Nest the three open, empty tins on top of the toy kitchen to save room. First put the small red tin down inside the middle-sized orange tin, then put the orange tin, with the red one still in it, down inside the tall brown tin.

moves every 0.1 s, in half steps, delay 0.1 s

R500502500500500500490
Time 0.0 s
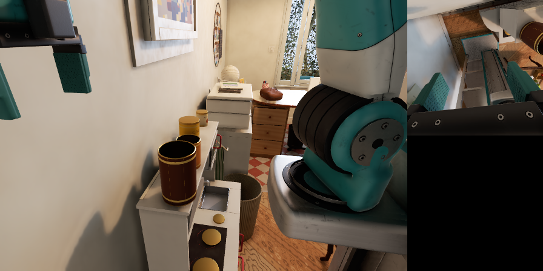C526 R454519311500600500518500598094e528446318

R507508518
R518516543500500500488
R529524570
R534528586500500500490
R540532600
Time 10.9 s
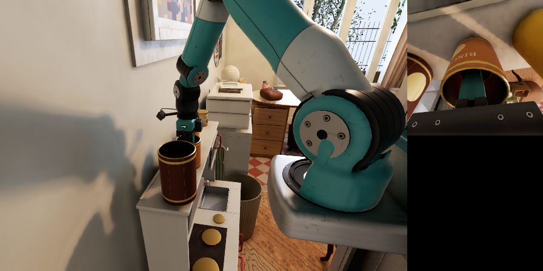C526 R487587412499600500518500598000e513474375

R499484498502500499540
R500492500502500499540
R500496500500500500540
R500500500500500500527
hold
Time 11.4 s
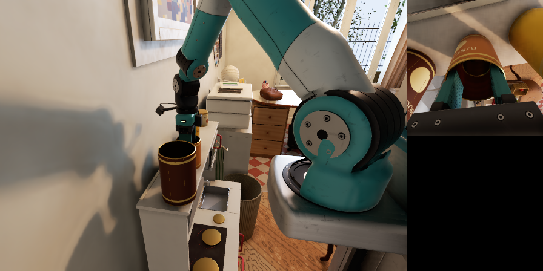C526 R487584412500600500518500598047e513472374

hold
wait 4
R500478500
R500450500
R500422500
R500410500
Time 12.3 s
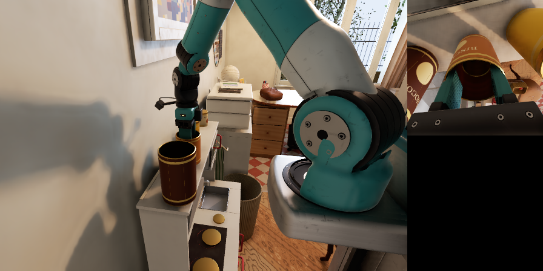C526 R487577412500600501518499598048e515469372

R502400499
R500400494
R497400481
R494406466
R492424441
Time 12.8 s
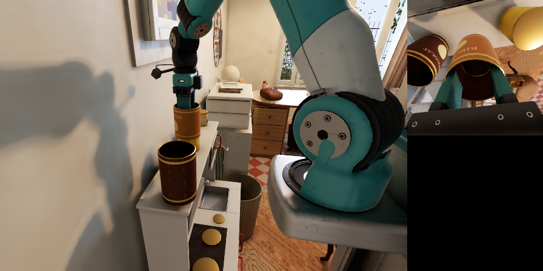C526 R487548408500600501518499598048e525455356

R488448421
R486472404
R486492401
R486502401
R486504404
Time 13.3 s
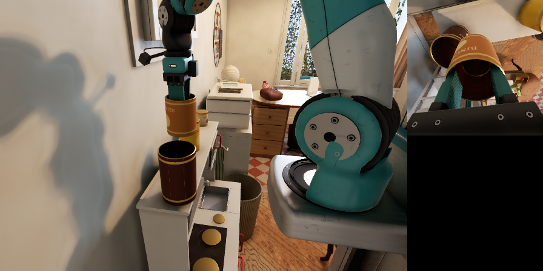C526 R484541387500600501518499598048e529448342

R490510427
R493514448
R495512473
hold
hold
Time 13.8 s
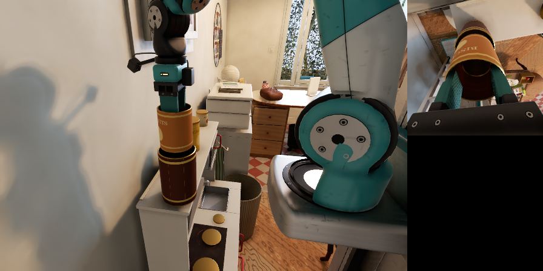C526 R483543372500600501518499598048e532446334

hold
hold
R500512500
R500526500
R500538500
R502546499
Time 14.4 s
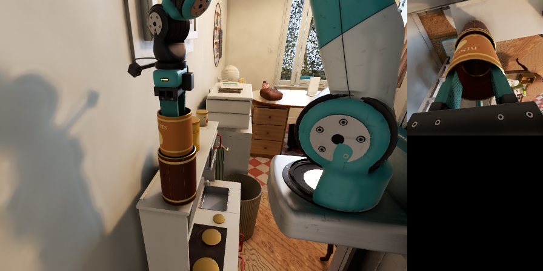C526 R483547372500600501518499598048e529447336

R502560499
R500570500
R500576500
R500576500
R500576500
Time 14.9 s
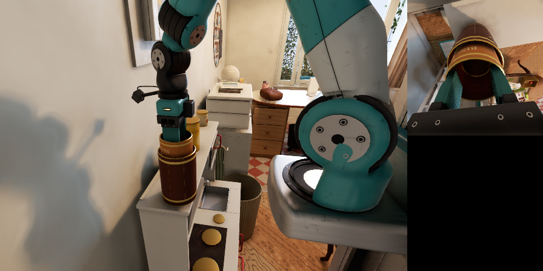C526 R483563372500600501518499598048e521451343

R500574500
R502568499
R502558499
R502542499
R500528500
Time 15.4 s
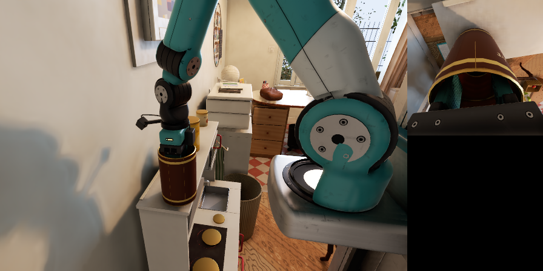C526 R483582372500600501518499598048e508461353

R500512500
hold
R500504500
hold
R500504500500502500490
R500504500500502500490
R500504500500500500490
